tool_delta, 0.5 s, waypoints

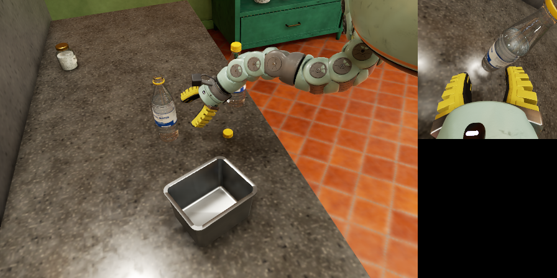R -77 535 691, -74 67 3, -36 -44 82, 57. Camera 1420, -4 68 73, 100 5 0

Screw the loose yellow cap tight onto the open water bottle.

R444470443531475435491
